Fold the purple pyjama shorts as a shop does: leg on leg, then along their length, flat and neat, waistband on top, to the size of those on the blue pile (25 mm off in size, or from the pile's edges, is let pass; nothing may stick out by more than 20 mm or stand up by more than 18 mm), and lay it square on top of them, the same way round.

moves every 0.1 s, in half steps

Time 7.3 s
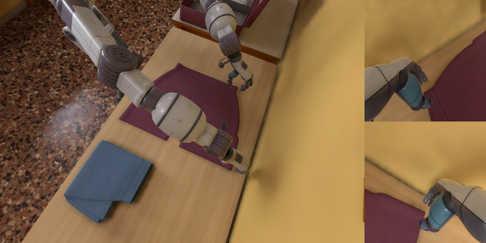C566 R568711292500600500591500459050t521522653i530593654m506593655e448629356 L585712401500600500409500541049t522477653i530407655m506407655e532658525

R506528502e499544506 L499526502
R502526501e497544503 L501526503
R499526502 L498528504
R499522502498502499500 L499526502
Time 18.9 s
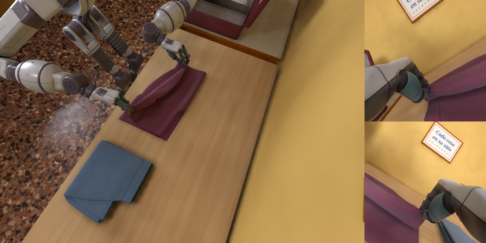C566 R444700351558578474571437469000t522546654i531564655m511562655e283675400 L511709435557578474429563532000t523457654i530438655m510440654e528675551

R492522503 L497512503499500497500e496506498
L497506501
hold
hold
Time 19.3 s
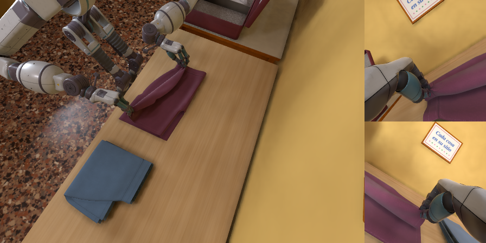C566 R443702352558577474571436469000t522546654i531564655m511562655e282676402 L511710435558577474430563532000t523457654i530438655m510440654e528675551

hold
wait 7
R506496496 L504498500
R514490493 L508494497
R524482489 L514490493
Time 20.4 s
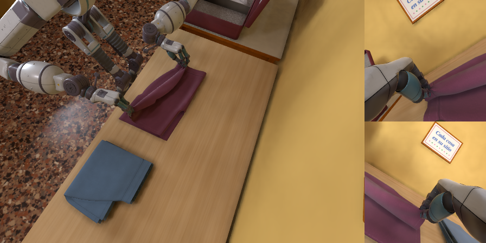C566 R444701351558577474571436469000t522546654i531564655m511562655e283676400 L512709435558577474429563532000t523457654i530438655m510440654e528675551

R532478485 L517486492499500497500
R543470481 L524482490
R548466479499502497500 L526478489e509480499
R551460478 L529478488e509478499
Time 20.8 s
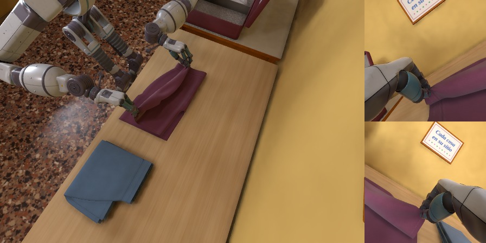C566 R452696347558577474570436469000t522546654i531564655m511562655e289677391 L516706433559577474430564532000t523457654i530438655m510440654e529673552

R551460478 L527478488e509480499
R551460478 L527476488e506482501
R549460477 L527474488e506482501
R549456477 L527476488e506482501
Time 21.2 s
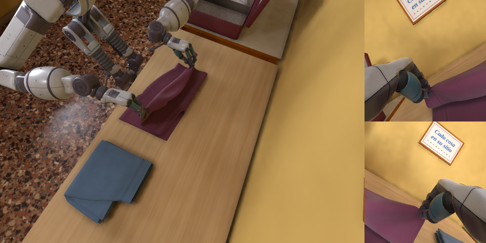C566 R462688343559577474570436469000t522546654i531564655m511562655e299677380 L521701430559577474430564532000t523457654i530438655m510440654e531669552

R548454479 L526476489e506482501
R545454480 L526474489e506480501
R545454480 L526472489e506480501
R546454478 L526474489e506482501
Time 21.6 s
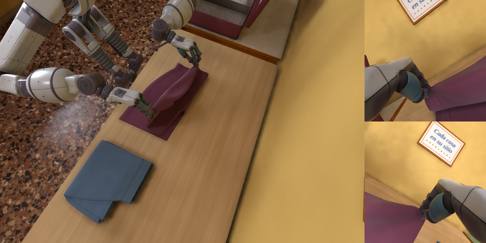C566 R472679339559577473570436469000t522546654i531564655m511562655e308673368 L527696428559577474430564532000t523457654i530438655m510440654e532665552

R548454479500498500500 L524476489e506484501
R548458479 L527476488e506482501
R548460479 L527478488e506482501
R548466479 L528482490e504484500
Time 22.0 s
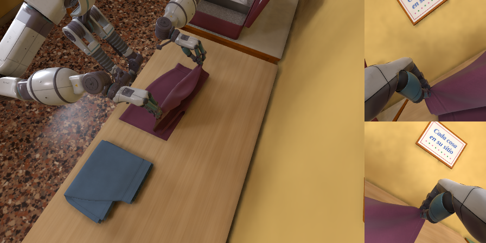C566 R482670334559577474570436469000t522546654i531564655m511562655e317664357 L532692425559577474430564532000t523457654i530438655m510440654e534661552

R546470478 L526484489
R541476480e537458464 L524486490
R535480484e528460470 L518488493
R524488489e522468479 L513492495
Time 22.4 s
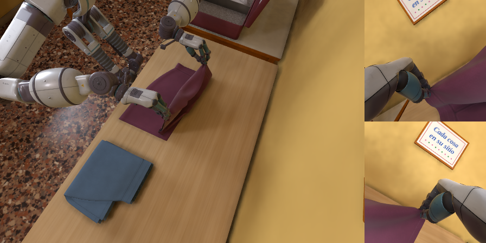C566 R490665330558577474570436469000t522546654i531564655m511562655e325656350 L537689423558577474430564532000t523457654i530438655m510440654e535659552

R518490493 L510494496
R509496495
hold
hold
